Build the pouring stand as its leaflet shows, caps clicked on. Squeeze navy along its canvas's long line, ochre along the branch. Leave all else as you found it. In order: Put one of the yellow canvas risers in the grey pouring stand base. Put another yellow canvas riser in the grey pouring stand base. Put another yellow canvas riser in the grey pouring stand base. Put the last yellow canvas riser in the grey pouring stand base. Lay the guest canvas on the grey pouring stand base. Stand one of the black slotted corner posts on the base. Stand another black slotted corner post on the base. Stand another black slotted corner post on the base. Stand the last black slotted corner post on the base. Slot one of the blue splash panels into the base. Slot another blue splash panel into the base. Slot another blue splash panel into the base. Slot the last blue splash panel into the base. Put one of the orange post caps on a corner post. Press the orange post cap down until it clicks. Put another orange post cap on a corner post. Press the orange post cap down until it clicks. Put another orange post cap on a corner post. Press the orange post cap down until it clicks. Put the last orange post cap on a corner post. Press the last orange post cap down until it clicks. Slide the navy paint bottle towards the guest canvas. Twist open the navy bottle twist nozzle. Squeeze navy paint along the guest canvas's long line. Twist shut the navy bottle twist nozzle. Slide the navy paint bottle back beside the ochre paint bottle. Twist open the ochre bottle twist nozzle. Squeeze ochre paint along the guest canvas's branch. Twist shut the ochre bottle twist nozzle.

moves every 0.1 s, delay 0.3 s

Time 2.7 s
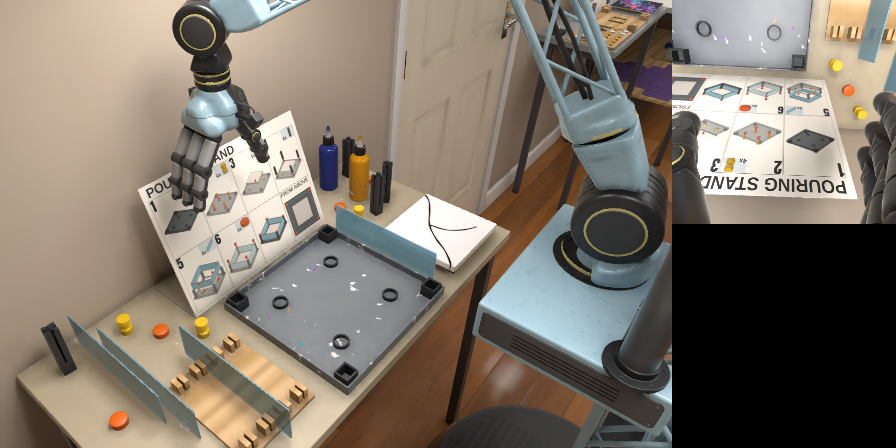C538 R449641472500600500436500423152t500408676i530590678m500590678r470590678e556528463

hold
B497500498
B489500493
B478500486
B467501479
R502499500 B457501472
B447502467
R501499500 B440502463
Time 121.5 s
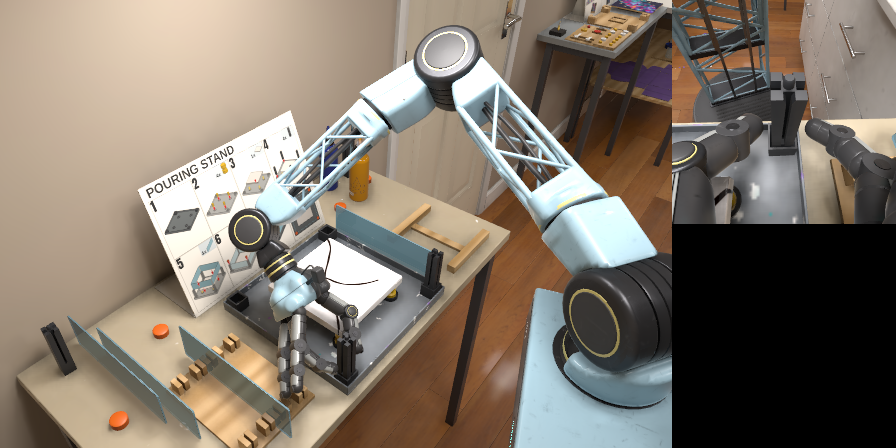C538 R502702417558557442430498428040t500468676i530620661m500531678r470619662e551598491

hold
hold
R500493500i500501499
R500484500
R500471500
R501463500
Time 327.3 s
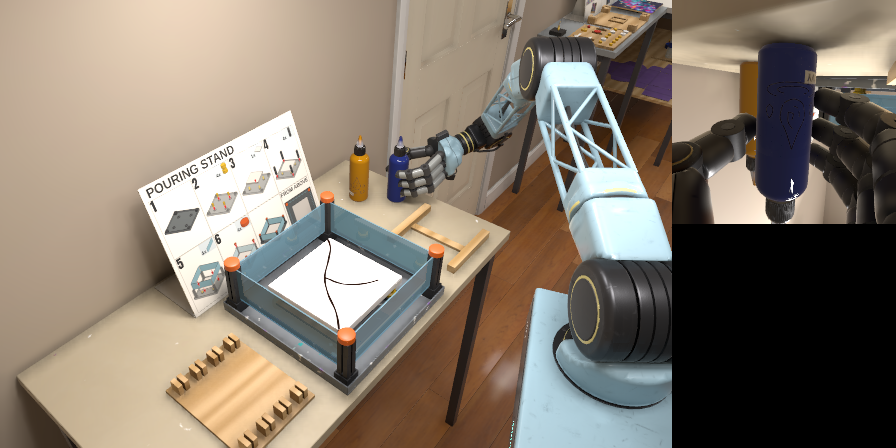C538 R542702563411530467535500406048t500463677i530534679m500534678r470533678e601602502

Rt500511498i500492498m500492499r500494499
hold
hold
R500494500t500510498i500493499m500494499r500496499
R500487500t500509498i500494499m500495499r500497499
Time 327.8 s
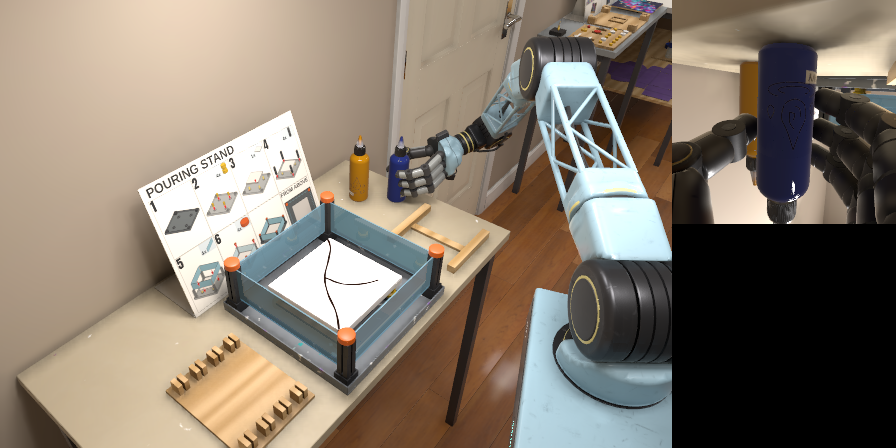C538 R542702563411530467535500406046t500465676i530534678m500534678r470532678e601602502

R500474499t500508498
R499464498i500495499
R495454494501499501500t500507499m500496499r500498500
R491450488503498502500
R487450483508496504500
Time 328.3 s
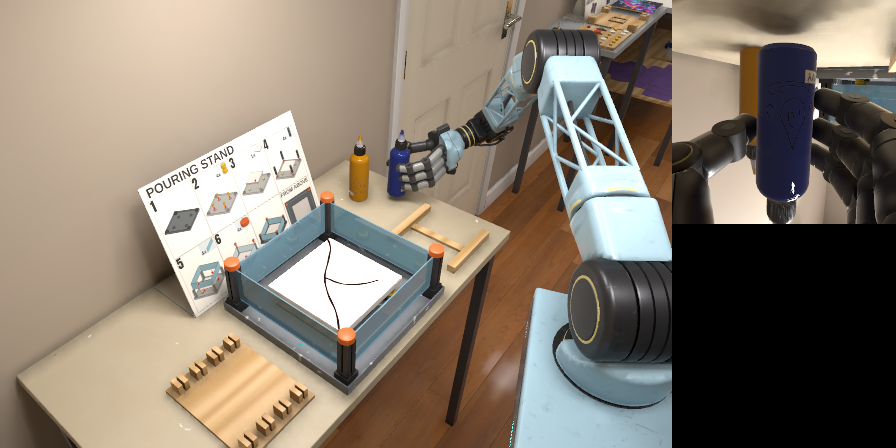C538 R542694563411530467535500406046t500464676i530534678m500534678r470532678e601595500

R484451480513494507500
R481455477518492510500t500507498i500496499
R480460475521491512500
R480469475523490512500
R480479475524490512500i500495499
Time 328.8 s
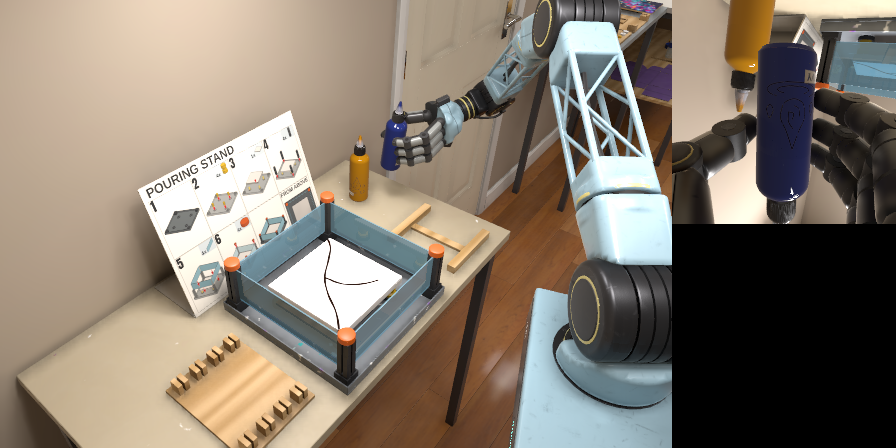C538 R536671556410528466539515409047t500464676i530534678m500534678r470533678e600578493

R477489472528490514500t500506499
R474494468531489517500
R473498467533489518500
R474500468534489519500
R475500468534489519500
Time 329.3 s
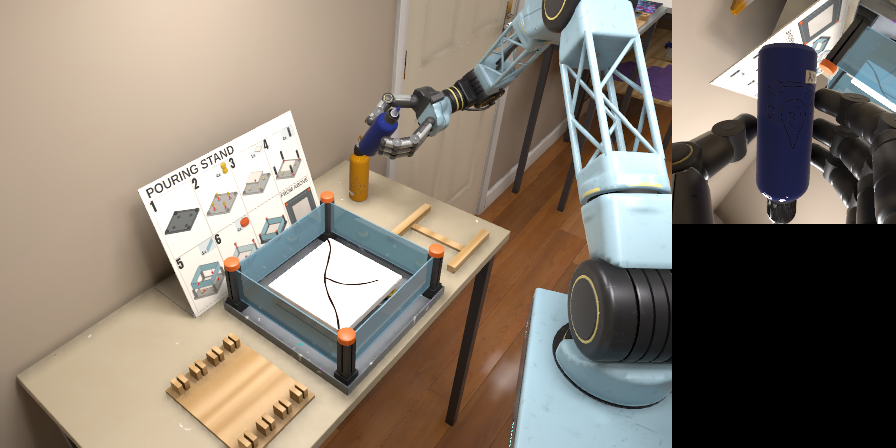C538 R524659540411523462543566439047t500464676i530534678m500534678r470533678e600564484

R475500468534490519500
R475500469534490519500
R475500469534491519500
R476499470533492520500
R476499470533492520500
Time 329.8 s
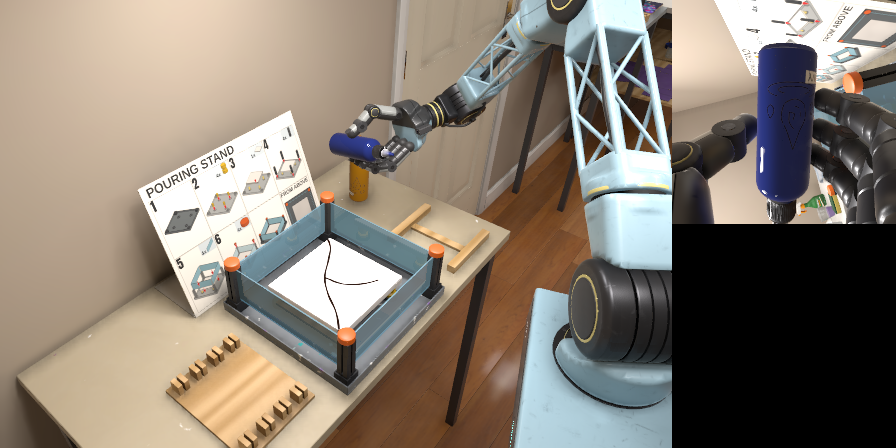C538 R510659524411517457520598497047t500464676i530534678m500534678r470533678e601561482

R476500471534492521500
R476500471535492521500e506504503
R477501471535493521500
R479501472534494522500
R479503474534494522500
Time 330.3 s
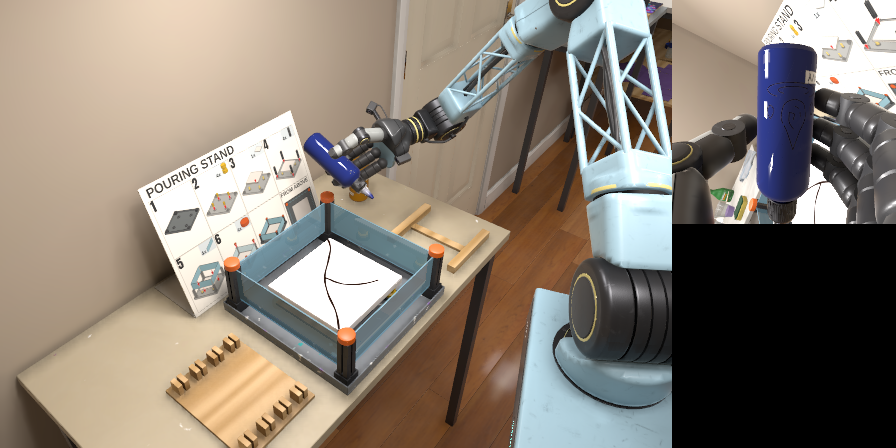C538 R498659509412512453482582554047t500464676i530534678m500534678r470533678e603562483

R481508477533495521500
R485514482532496520500
R492522489528497517500
R497528496524498514500
R500525499514499508500
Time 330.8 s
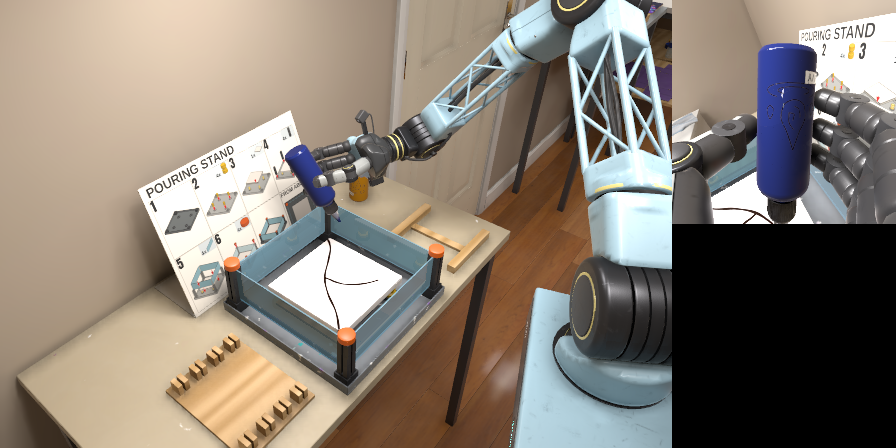C538 R488662496414507450453526585047t500464676i530534678m500534678r470533678e606568487

R500517499
R500508499501500500500
hold
hold
hold
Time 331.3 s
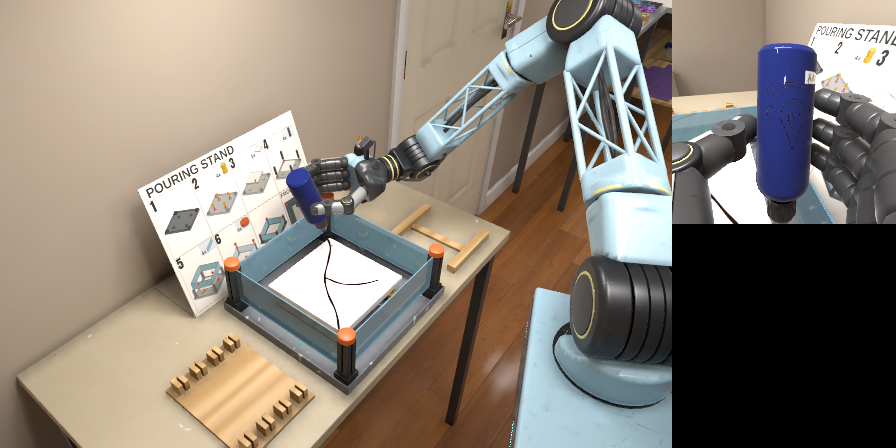C538 R487673495414507450450500586047t500464676i530534678m500534678r470533678e608578492

R501502499500500499500t500507498m500495499r500497499
R503504497t500511497i500493498m500493498r500494498
R503503494t500512497m500492498
R503501491t500512497i500492499
R502500489r500495499
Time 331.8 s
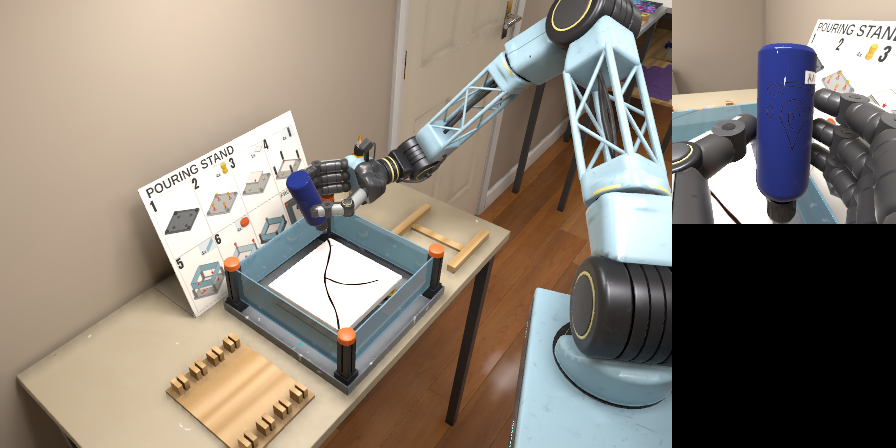C538 R487673495414507450450500586046t500464676i530534678m500534678r470533678e608577492

R502500488
R502499488
R502499489
R501499488
R500499488
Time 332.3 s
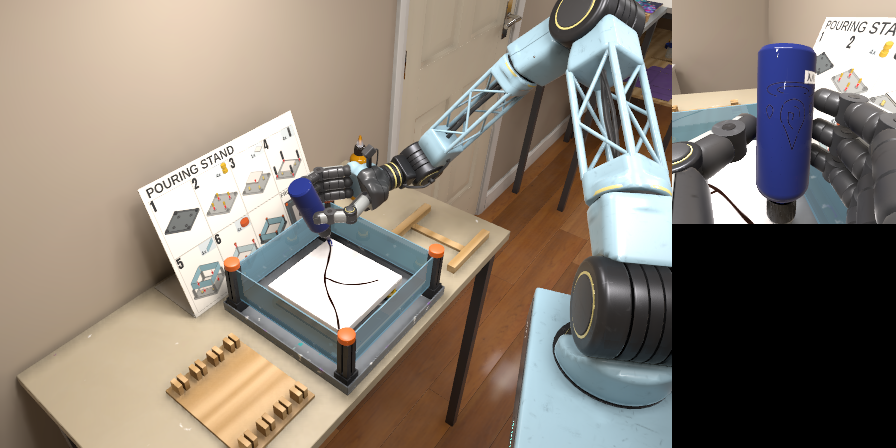C538 R488674489414507450450500587046t500465676i530534678m500533678r470532678e609576491

R500499488
R499499488
R499500489
R498500489
R499500489
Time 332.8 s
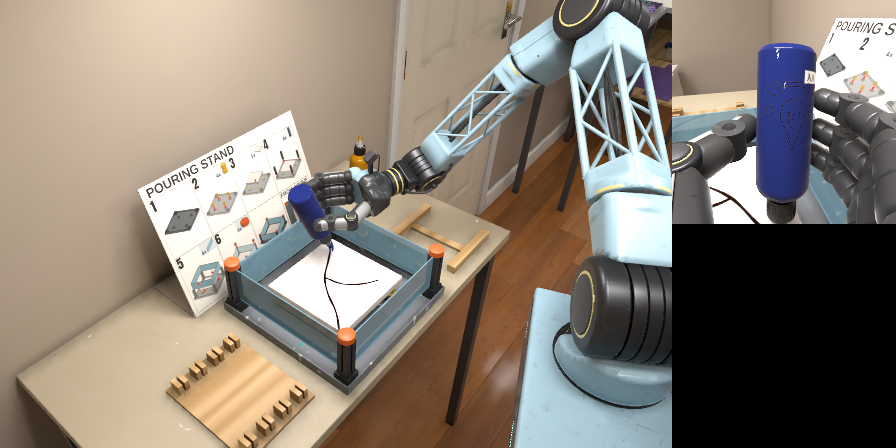C538 R489674483414507450450500586046t500465676i530534678m500533678r470532678e610575491

R499499488
R499499488
R498499488
R498500489
R498500489
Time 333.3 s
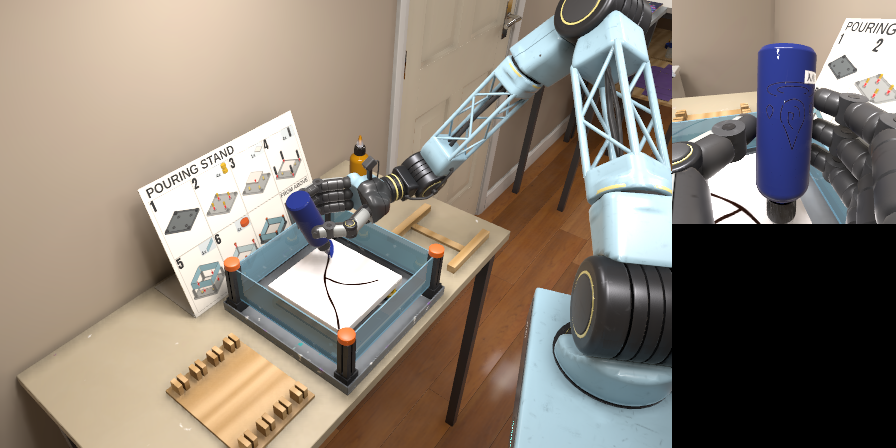C538 R488674477414507450450500586046t500465676i530534678m500533678r470532678e610574490

R498499488
R498499488
R498499488
R499500489
R499499489
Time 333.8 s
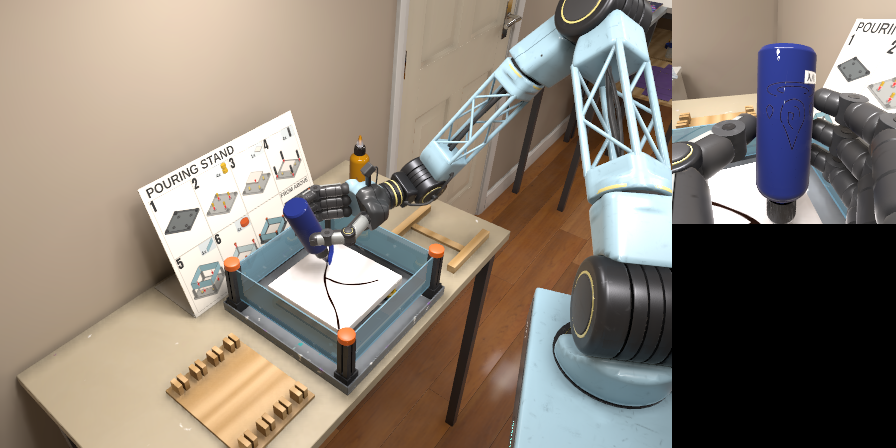C538 R487674471414507450450500586046t500465676i530534678m500533678r470532678e610574490

R499499488
R499499488
R499500489
R500500489
R500500488
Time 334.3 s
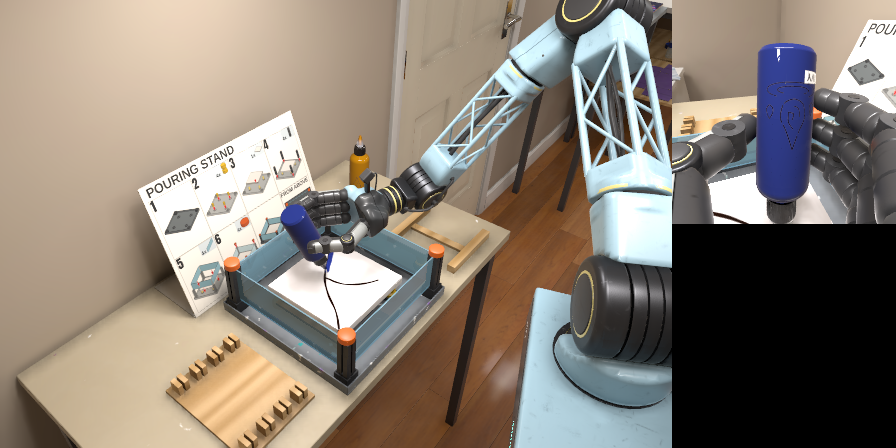C538 R486674465414507450450500586046t500465676i530534678m500533678r470532678e610573490

R500499488
R500499488
R501499488
R502500489
R502500490
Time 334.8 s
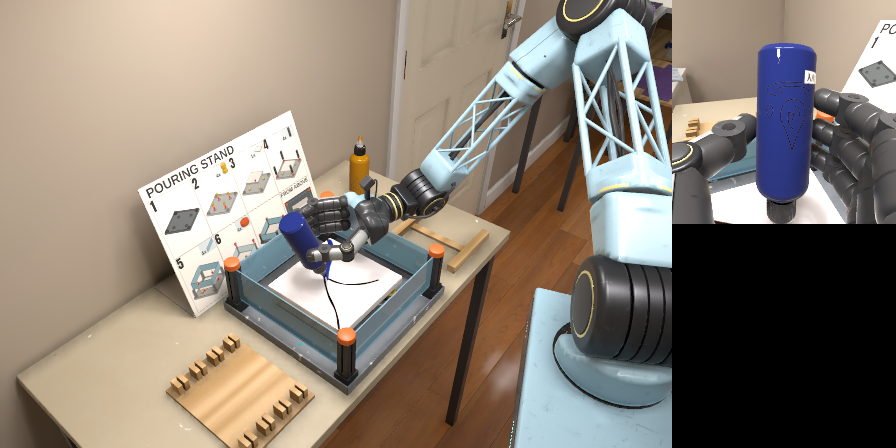C538 R486674460414507450450500586046t500465676i530534678m500533678r470532678e610573489

R502500489
R503499488
R503499488
R503499489
R503500489
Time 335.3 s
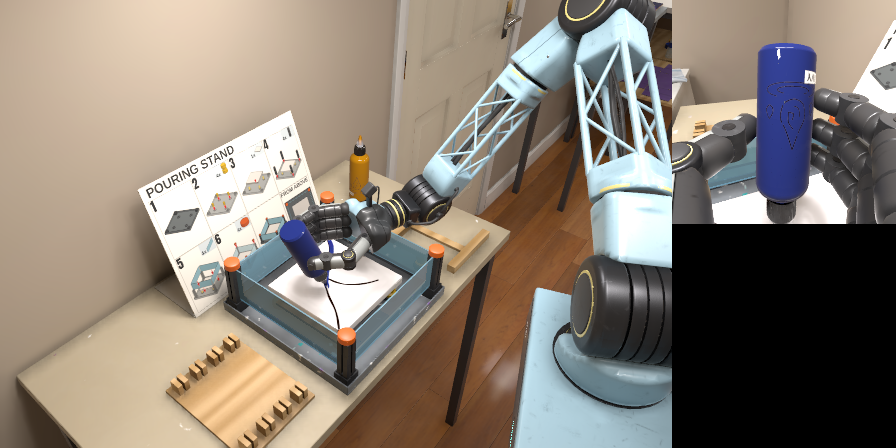C538 R487674455414507450450500586046t500465676i530534678m500533678r470532678e611573489

R503500489
R504499488
R503499489
R504499489
R504500489
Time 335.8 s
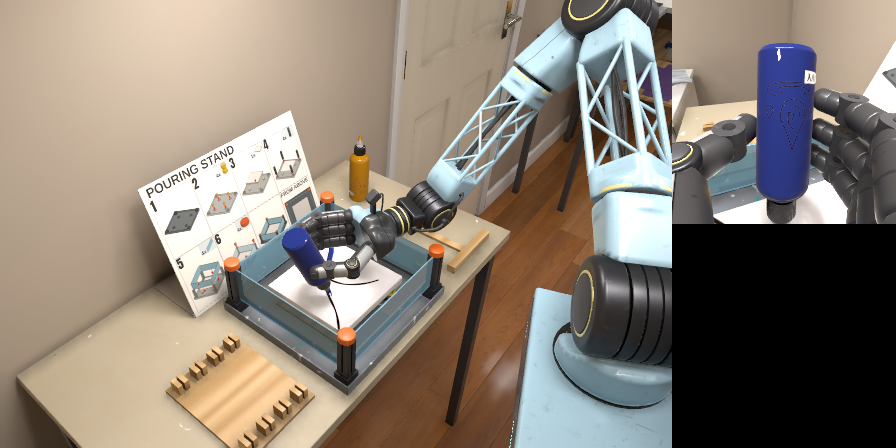C538 R489674449414507450450500586046t500465676i530534678m500533678r470532678e612573489

R504500490
R503500490
R504500489
R504500489
R503499489
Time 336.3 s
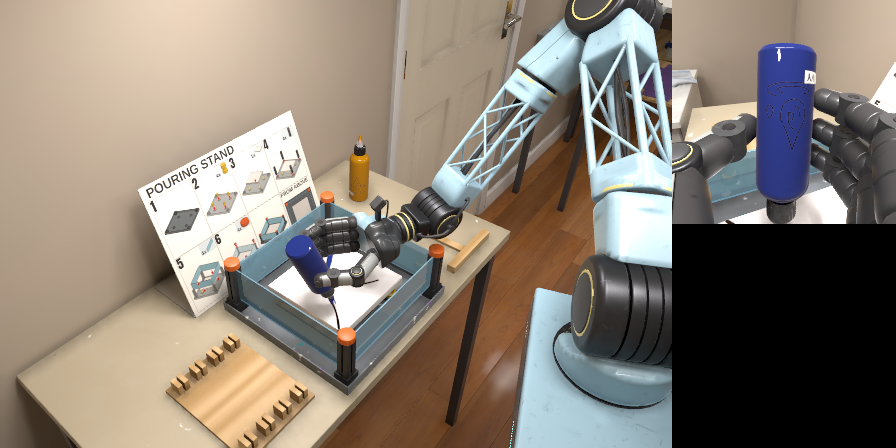C538 R491674443414507450450500586046t500465676i530534678m500533678r470532678e614573489

R502499489
R502500489
R503500489
R502500489
R502499488
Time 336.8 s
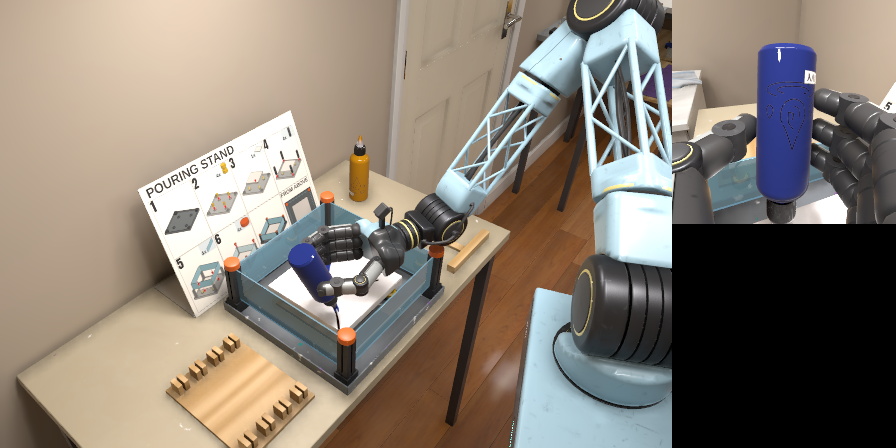C538 R492674437414507450450500586046t500465676i530534678m500533678r470532678e615573489

R501499489
R501499489
R501500488
R502500488i500492498r500496500
R502500489
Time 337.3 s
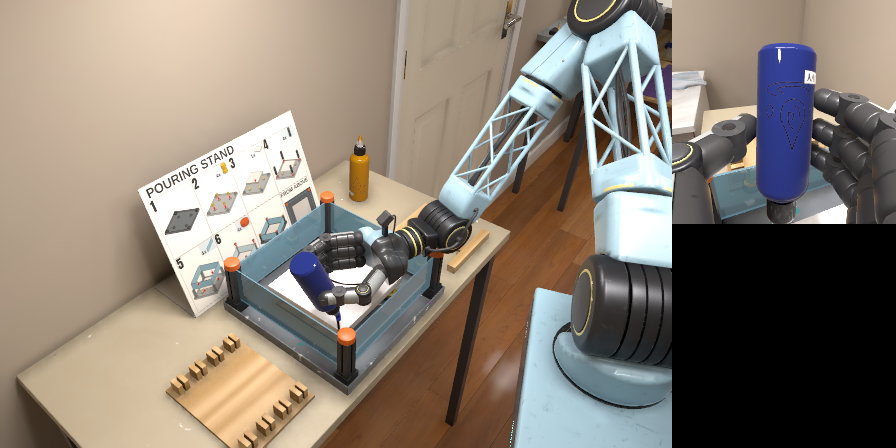C538 R493674432414507450450500586046t500465676i530534678m500533678r470532678e615574489

R502499493
hold
hold
hold
R500494500t500509498i500494498m500494499r500497499
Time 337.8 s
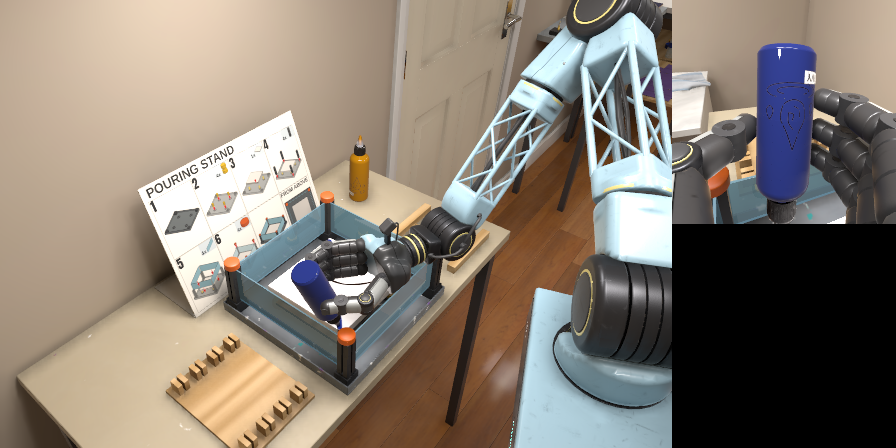C538 R494674427414507450450500586046t500465676i530533678m500533678r470532678e615575490

R500487500498500499500t500508498
R500476500491501495500m500495499
R500470502484501491500t500507499i500495499r500498500
R503472509479502488500
R506480517477503486500e497466475
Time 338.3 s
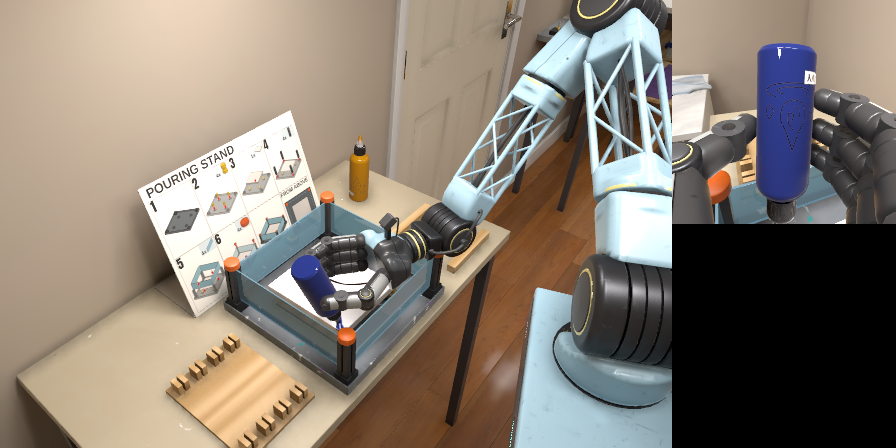C538 R494669428414507450450505586046t500464676i530533678m500534678r470532678e616570487

R510487528475504485500m500496499e493469476
R513491535474504484500
R514494540472504483500
R516497544472505483500t500506498
R516499546472505483500
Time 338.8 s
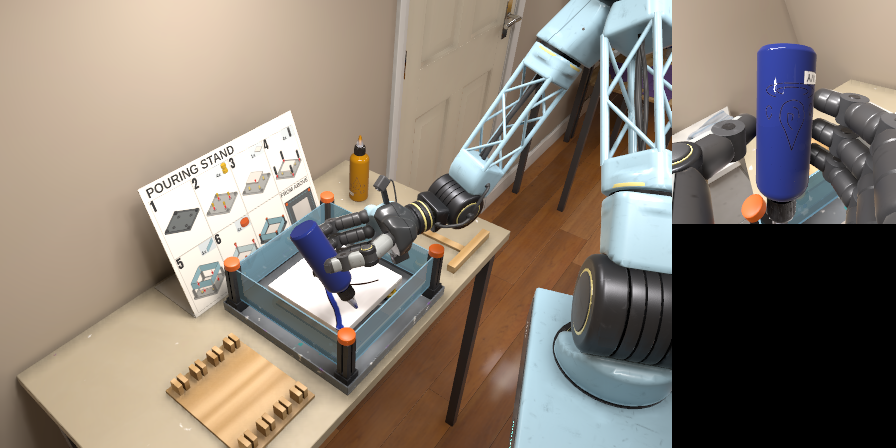C538 R497659438413510451462551577046t500464676i530534678m500534678r470533678e614552474

R517500547471506482500
R517500549470506482500t500506499
R518500551470507482500
R518500552471507482500
R518499552471507483500
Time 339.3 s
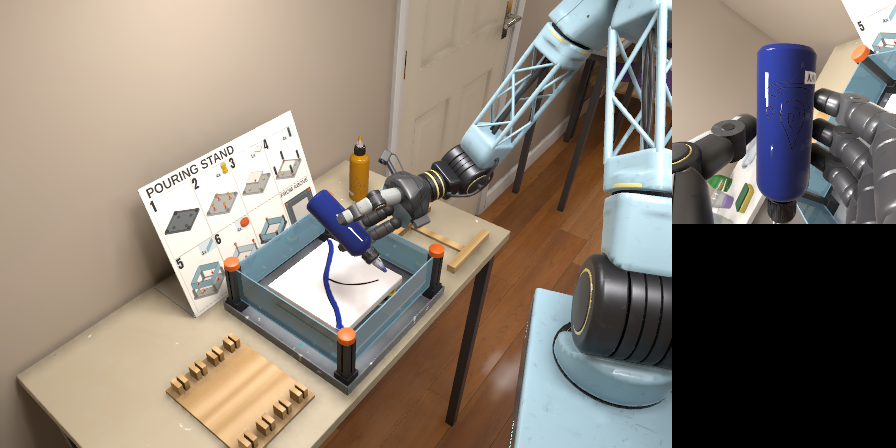C538 R506659461412513454492590542047t500464676i530534678m500534678r470533678e614547469

R518499552471507483500
R518500553472508484500
R518500552472508484500
R518500551472508484500
R518500552473509484500
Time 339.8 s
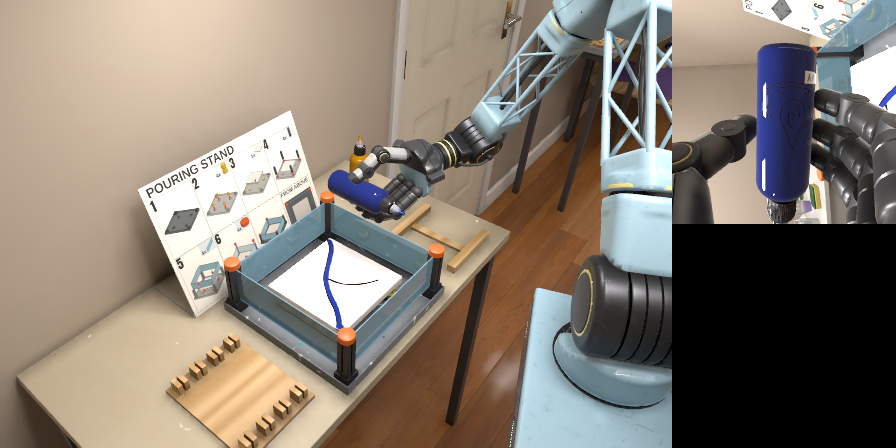C538 R514659485412518456521598496047t500464676i530534678m500534678r470533678e612547469

R518500552474509485500
R518500552474509486500
R518501552474509486500
R517502551475510487500
R516505546477509488500
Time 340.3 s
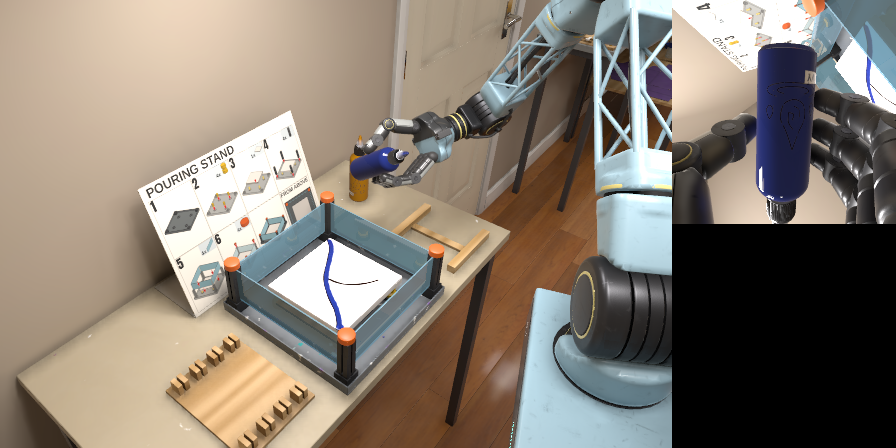C538 R524659512411522460542575449047t500464676i530534678m500534678r470533678e609551473

R515509543479509489500
R514517542480508490500
R514524542481508490500
R515531542482508491500
R514535540483508492500
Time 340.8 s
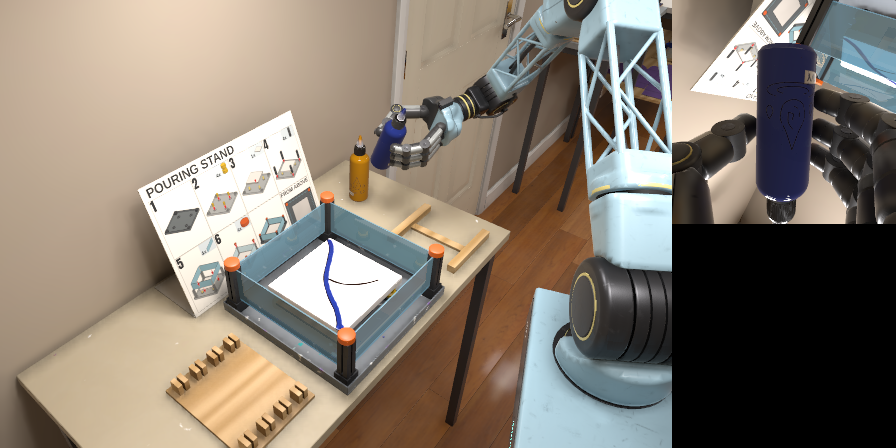C538 R533663539411527463544532416047t500464676i530534678m500534678r470532678e606562483

R513539537486507493500
R511541533490506494500
R509541527495504496500
R506541519
R503540510500502500500
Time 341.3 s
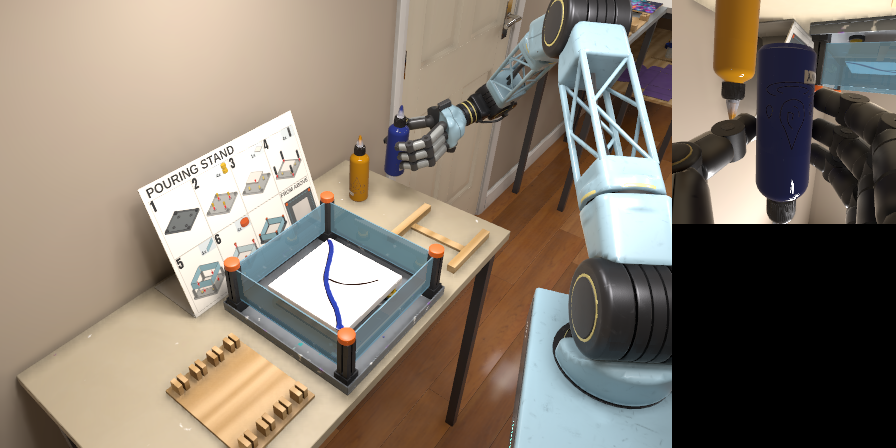C538 R540680559411530465537501407047t500464676i530534678m500534678r470532678e605583495

R501537504
R501527500500501501500
R500519499499501501500
R500512500
R500508500
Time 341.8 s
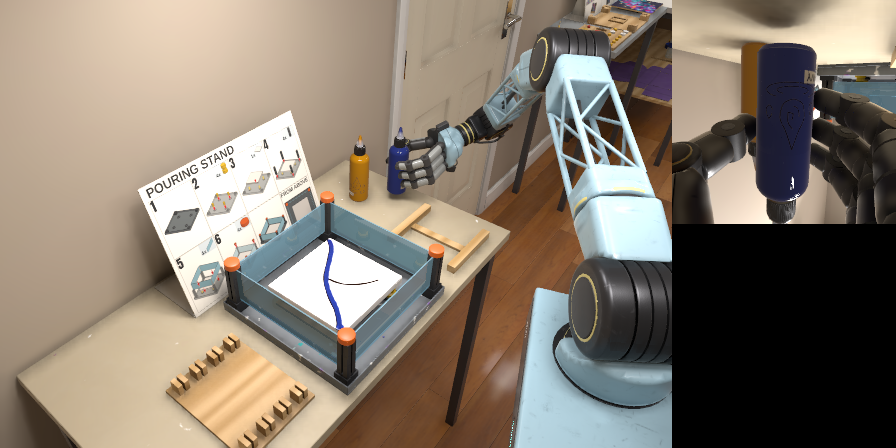C538 R542698564411530467535499406047t500464676i530534678m500534678r470532678e605598501

R500503500
hold
hold
Rt500504499i500497499m500497499
Rt500501500i500499500m500499500r500499500
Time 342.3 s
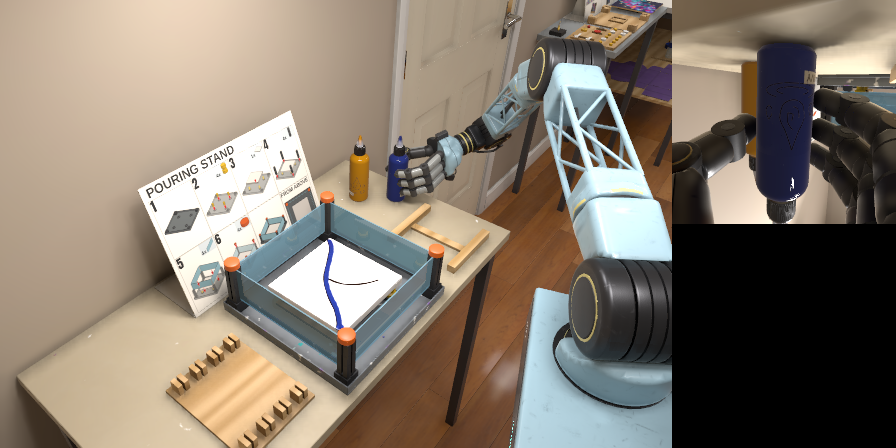C538 R542702564410529467534498406047t500464676i530534678m500534678r470532678e606603502

R501500500t500499500i500501500m500501500r500501500
hold
Rt500499500i500501500m500501500r500502500
Rt500499500i500502500m500502500r500502500
Rt500496500i500504500m500504500r500504500
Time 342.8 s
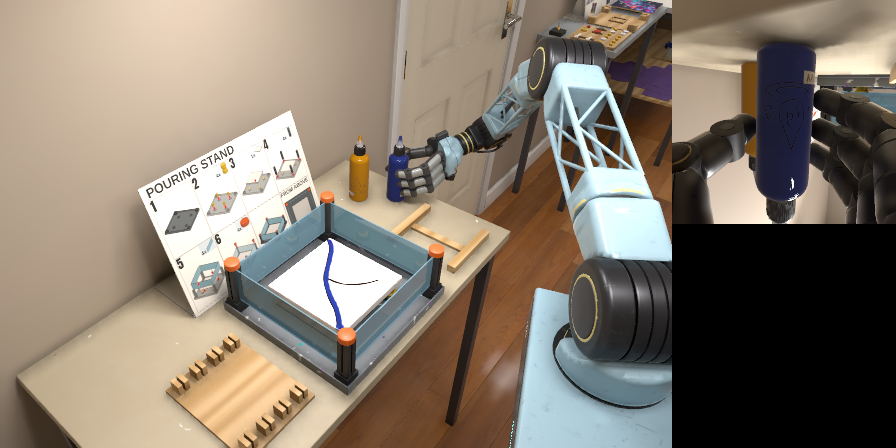C538 R542702564410529467534498406049t500462676i530534678m500535678r470533678e606603502

Rt500493500i500507500m500507500r500509500
Rt500490500i500510500m500510500r500511500
Rt500490499i500510500m500510500r500511499
hold
Rt500496500r500504500
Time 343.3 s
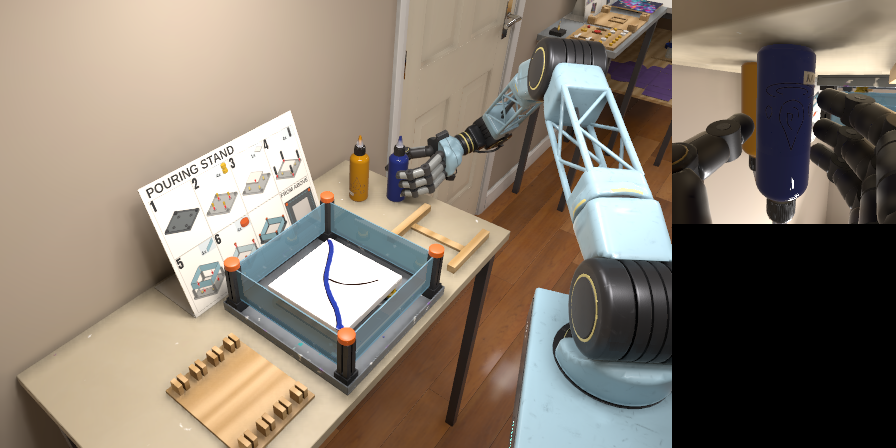C538 R542703564410529467534498406062t500456676i530541678m500542678r470542679e606603502

hold
hold
R500482499501500499500
R500464499502500498500
R500452499503499495500
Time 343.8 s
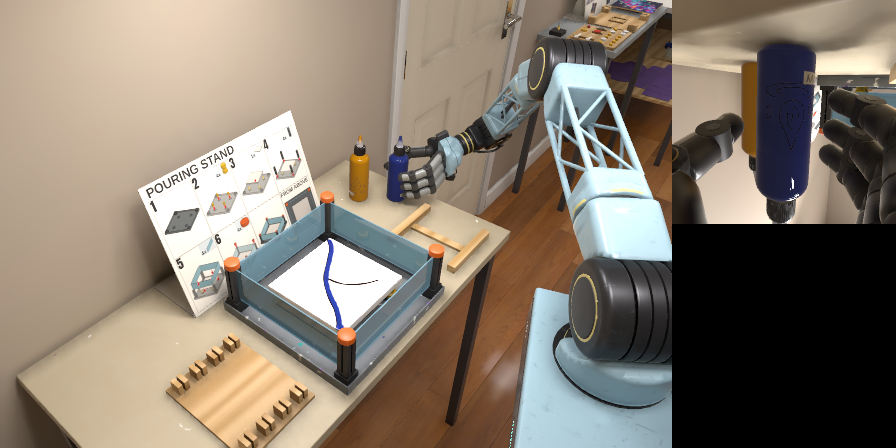C538 R542703564410529467534498406076t500449676i530548678m500548678r470549678e606603502

R500455499504499491500t500502500i500498500m500498500r500498500
R499458500505499485500t500505500i500495500m500495500r500495500
R498459499507500480500t500509500i500491500m500491500r500492500
R497461498511498477500t500511500i500489500m500489500r500490500
R497464499515495475500t500512500i500489500m500489500r500489500
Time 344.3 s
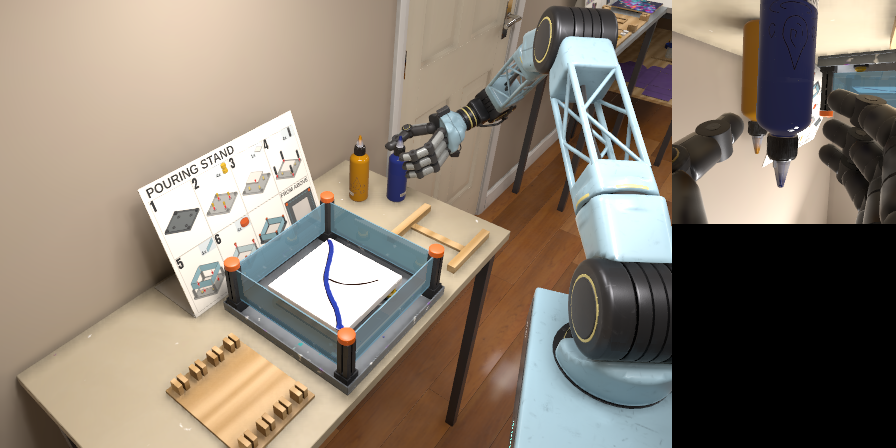C538 R543683564415542469534500406073t500451676i530546678m500546678r470547678e602582495

R498470499522487479500t500512500i500489500m500489500r500488500
R497478500529476486500t500512500i500489500m500489500r500488500e480467474
R498487500531466493500t500508500i500494500m500494500r500493500
R498492500531461496500t500508498i500496499m500496499r500496499
R498495499529458497500t500501500i500499500m500499500r500498500
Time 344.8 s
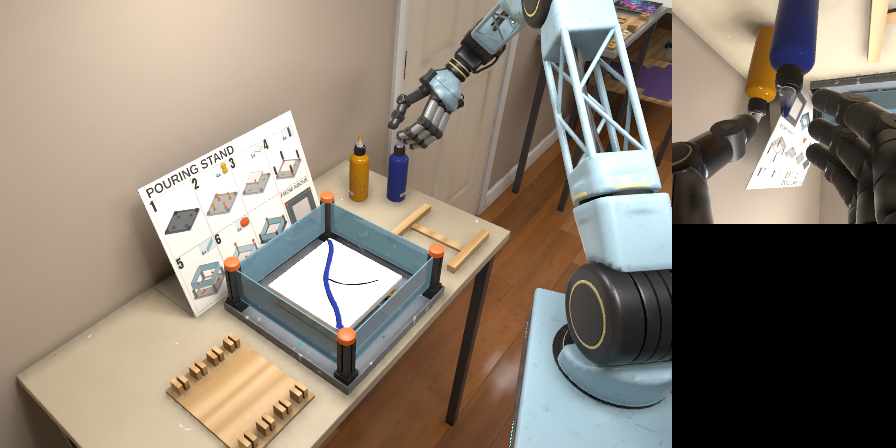C538 R542668564437574477546512412044t500465676i530532678m500532678r470533678e589560481

R498496499528457497500t500503500i500496500m500496500r500496500
R499498500526456498500t500508498i500497499m500497499r500496499
R499499499525455498500t500519494i500491498m500491498r500490497
R498499499523454498500t500501501i500499501m500499501r500499500
R498499499522453497500t500503500i500498500m500498500r500497500e503494495
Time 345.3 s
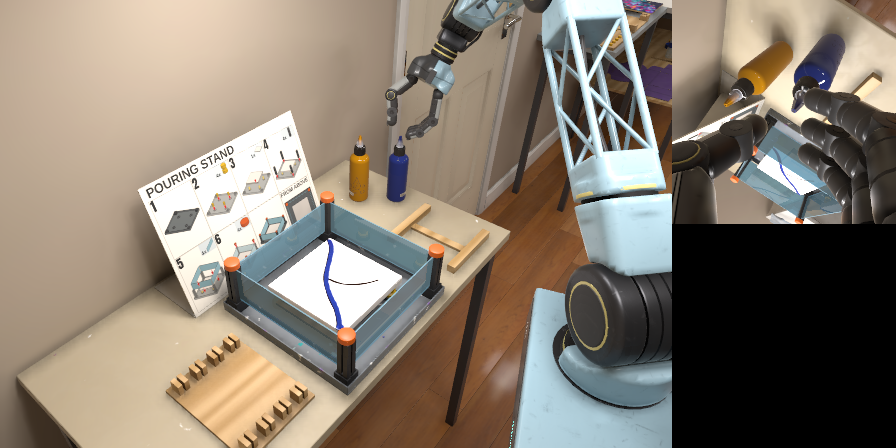C538 R542665564457588482589540479030t500472676i530525678m500525678r470526678e586552474

R498500500519453497500t500492503i500502501m500502501r500503501
R500499499518452497500r500502501
R499499499516451497500i500502501
R498499498515450496500t500497501
R499500500513450496500
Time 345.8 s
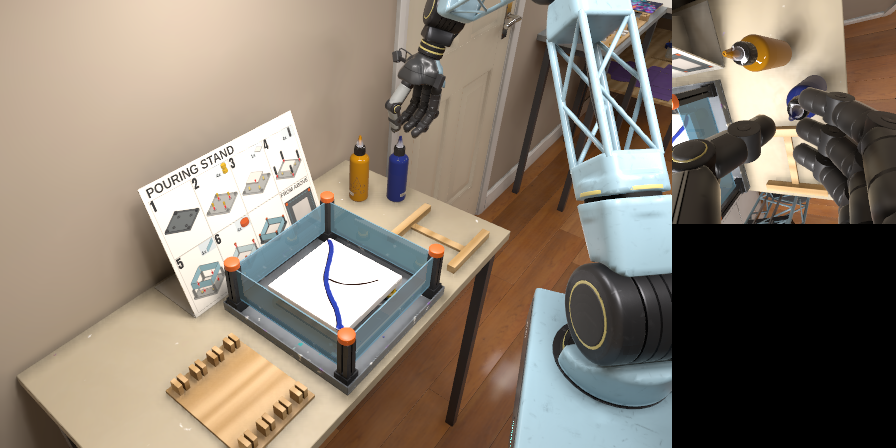C538 R542665564474596489565526571022t500477675i530522677m500522678r470522678e587548471

R499500500512450495500
R499500499511449495500
R498499499509449494500e504499500
R499499499507449493500
R500500500506449493500
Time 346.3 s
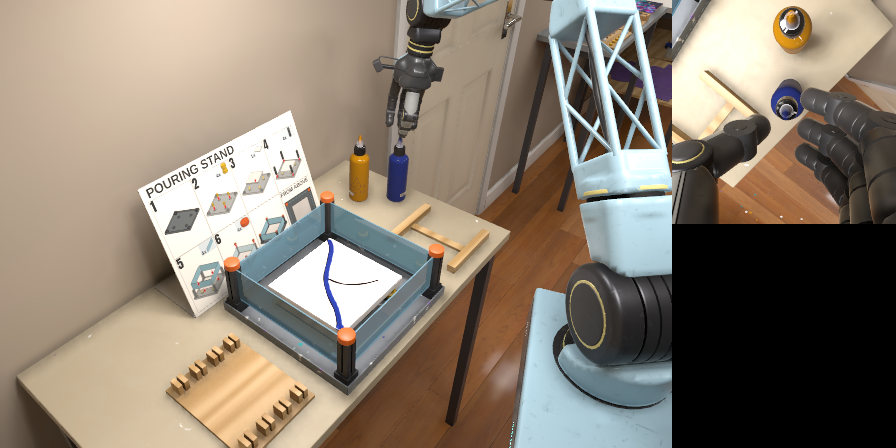C538 R541665564489599495483503599025t500475676i530523678m500523678r470523678e587547470

R499500499504462494500
R499499499502482497500
hold
R500501500500500500500
hold
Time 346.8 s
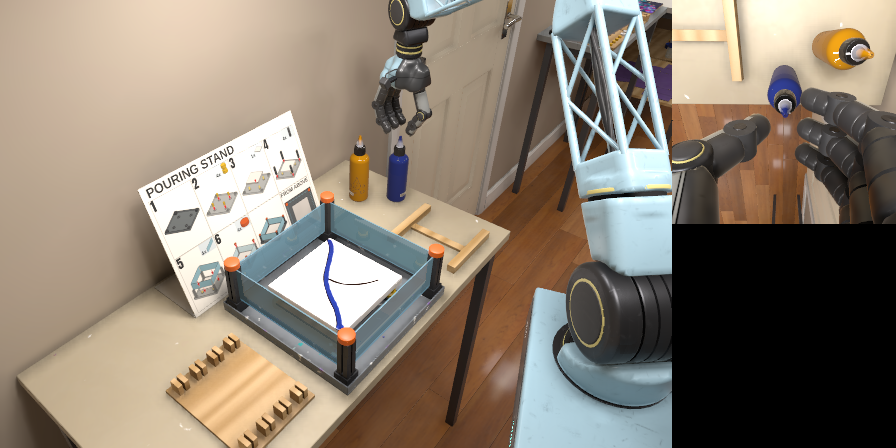C538 R541665564500600500423500564025t500475676i530523678m500523678r470523678e588547470

R501507499
R501519499500500500500
R501525499
R500522499
R500513499
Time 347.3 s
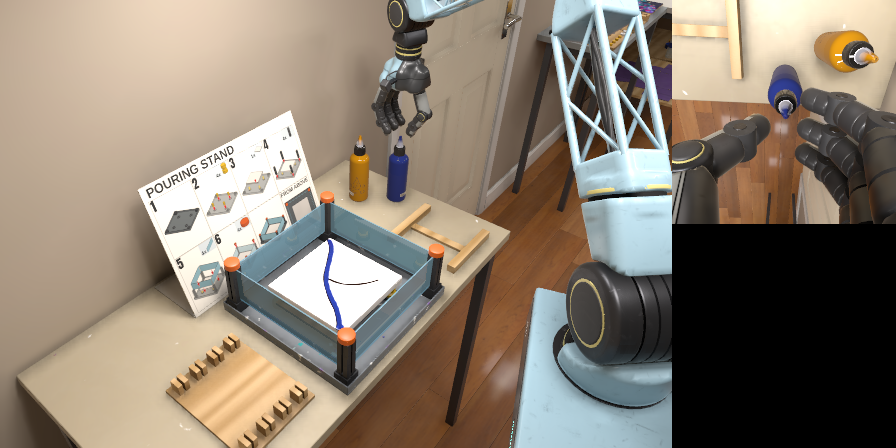C538 R541668563500600500423500564025t500475676i530523678m500523678r470523678e588548471

hold
hold
Rt500501500i500499500r500499500
Rt500504500i500496500m500497500r500496500
Rt500505500i500495500m500496500r500495500
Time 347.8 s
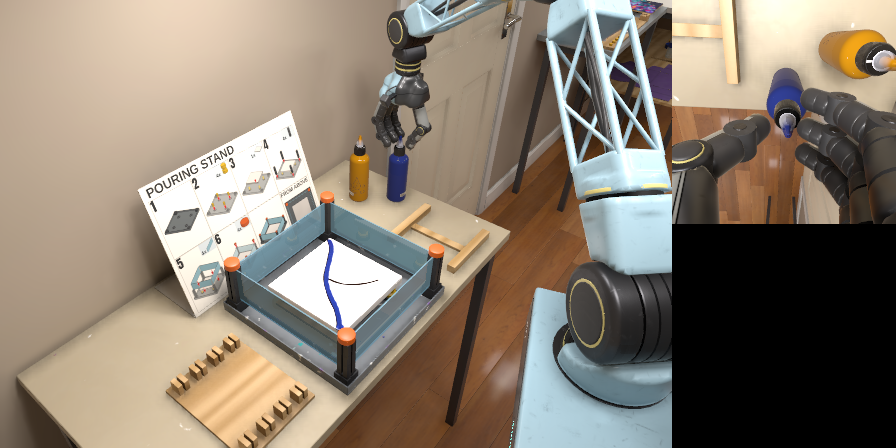C538 R541674563500600500423500564025t500475676i530523678m500523678r470523678e587550473

Rt500505500i500495500m500496500r500495500
Rt500505500i500495500m500496500r500495500
Rt500505500i500495500m500496500r500495500
Rt500505500i500495500m500496500r500495500
Rt500505500i500495500m500496500r500495500
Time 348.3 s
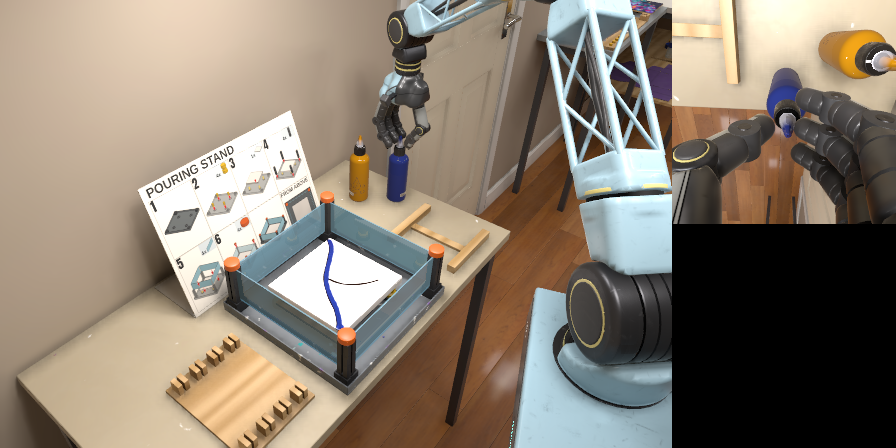C538 R541674563500600500423500564017t500480676i530518678m500519678r470518678e587550473

Rt500505500i500495500m500501500r500495500
Rt500500499i500495500r500495500
Rt500501500i500499500m500498500r500499500
Rt500508497i500497498m500493498r500497498
Rt500515494i500494497m500490497r500494497
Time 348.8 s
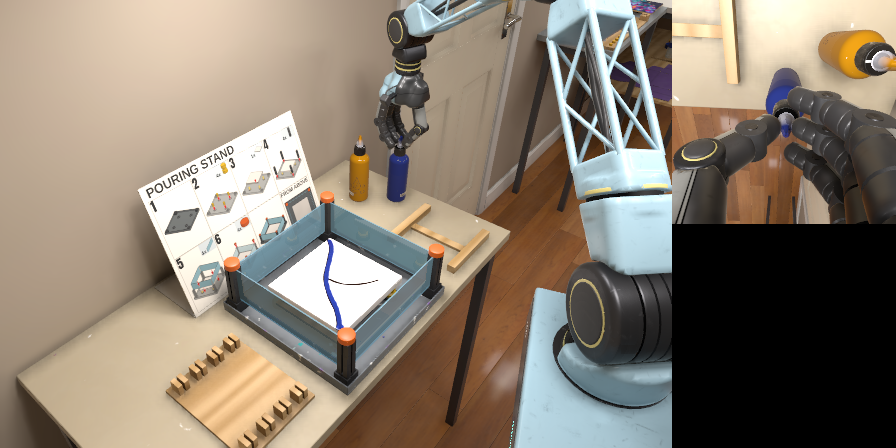C538 R541674563500600500423500564009t500485676i530511678m500518678r470511678e587550473

Rt500519491i500492496m500488496r500492496
hold
Rm500485495
Rt500514493m500484494
Ri500499500m500483494r500499500
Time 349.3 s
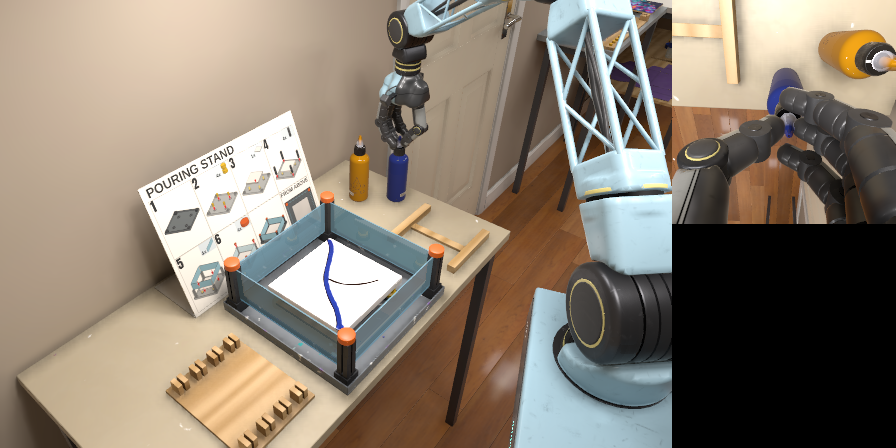C538 R541674563500600500423500564006t500490675i530503674m500519679r470502674e587550473

hold
hold
R501502499
R501506499
R501507499500507500500
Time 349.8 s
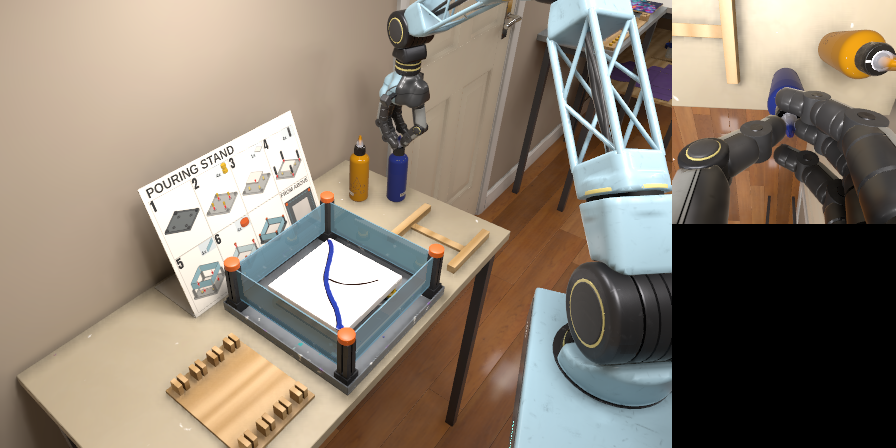C538 R541674563500600500423500564006t500490675i530501674m500519679r470501674e587550473

R500506499500518500500
R499506499499531499500e490501499
R499506499499542499500
R498506499499549500500
R497506499499551500500
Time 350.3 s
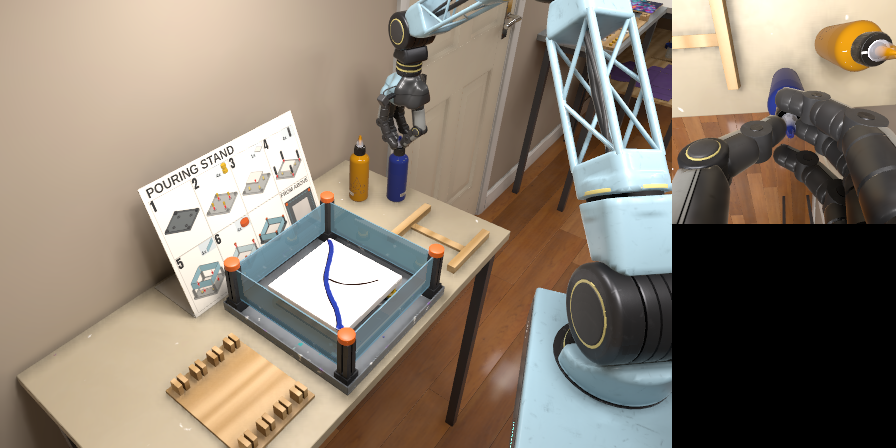C538 R542675563500600501434499575006t500490674i530501674m500519678r470501674e586549472

R497506499499551499500
R497506500499551499500
R497506500500551500500
R498506501500551500500e481503497
R498505502499551500500e482504498
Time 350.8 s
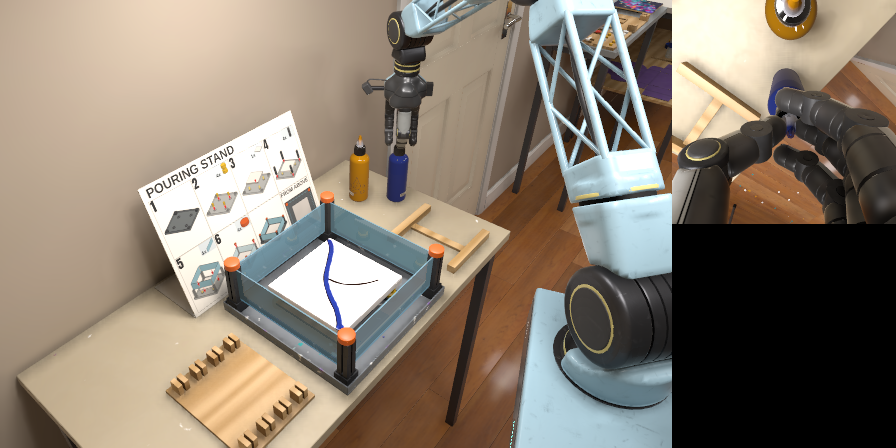C538 R541675562500600500513500599006t500491674i530501674m500519678r470501674e577548469

R498505502499551500500t500513494m500482494e481505499
R499506502499551500500
R499506502499551500500
R499506503500551500500
R500506503500551500500
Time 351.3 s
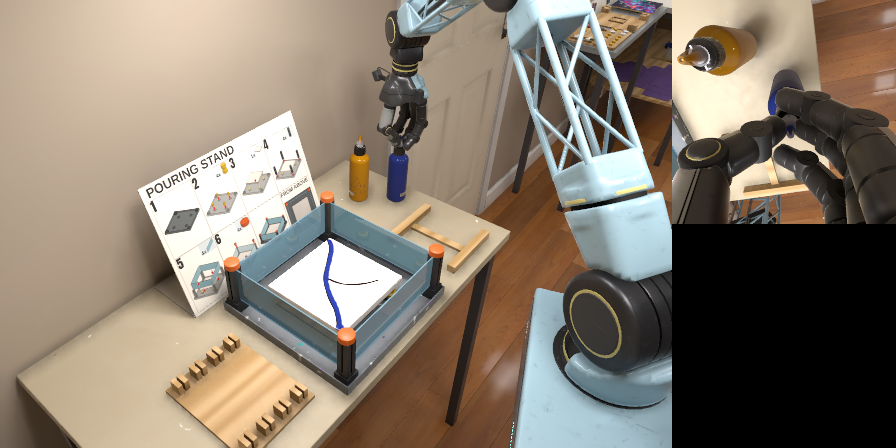C538 R540675563500600500590500544006t500491674i530501674m500519678r470501674e565549466

R500506502500551500500
R501506502499551500500
R501505502499545500500e485507499
R501505502500537500500e489505500
R501503502500524500500
